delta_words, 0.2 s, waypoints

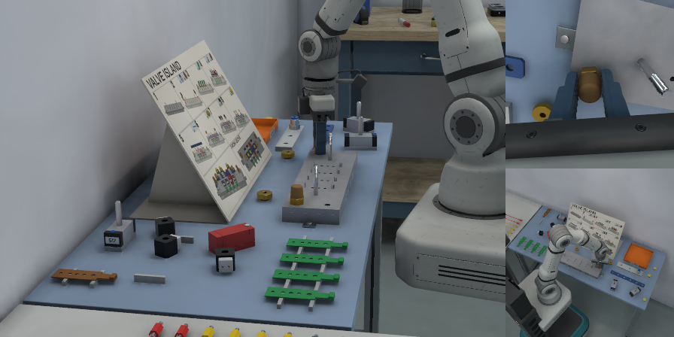R 134 522 1754, 0 100 0, 9 0 -100, 23. Camera 566, -1 31 95, 100 2 0

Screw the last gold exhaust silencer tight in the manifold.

R near 2 cw 11 close 23
